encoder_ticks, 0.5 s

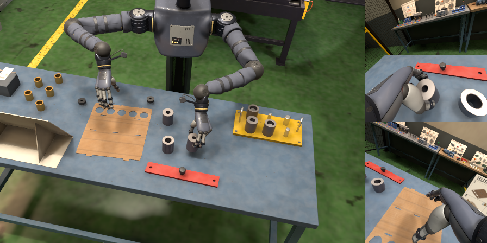R joints 86 77 -75 118 73 -65 60, 523 -307 195, 5 29 -96, 98 -18 0, 96, tips 15 -12 123, 21 106 124, 4 106 125, -13 107 122, -28 104 102. L joints 79 25 -83 85 42 -72 97, 676 61 91, 14 -30 -94, -90 -43 0, 48, tips 14 -14 124, 25 -76 125, 6 -78 126, -10 -43 56, -22 -41 51. Torso joints 686. Base. Camera 1790 -56 1371, -69 4 -72, 0 100 5
3021,2927,1191,3388,2882,1311,2725,96,15,-12,123,21,106,124,4,106,125,-13,107,122,-28,104,102,2944,2331,1100,3017,2531,1226,3154,48,14,-14,124,25,-76,125,6,-78,126,-10,-43,56,-22,-41,51,686,0,0,2048

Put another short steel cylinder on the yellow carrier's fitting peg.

3021,2932,1192,3394,2881,1312,2727,96,15,-12,123,21,106,124,4,106,125,-13,107,122,-28,104,102,2973,2344,1116,3044,2558,1189,3149,33,20,-58,110,22,-55,120,5,-55,118,-10,-43,56,-21,-41,51,687,0,0,2048
